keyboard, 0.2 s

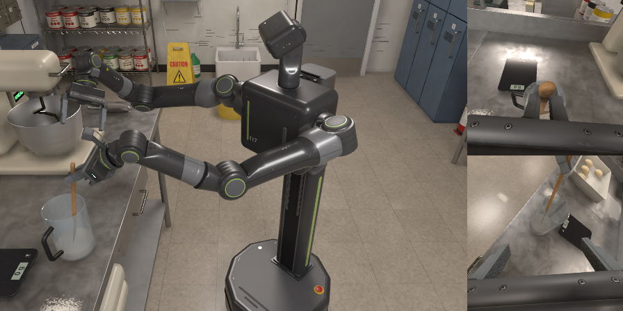R -475 598 1037, 1 68 -73, -73 -49 -47, 110. L -430 620 795, -86 50 7, 5 -5 100, 11. Camera 915, 0 57 82, 100 0 0

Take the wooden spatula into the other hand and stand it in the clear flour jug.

L> d1 f20 x11
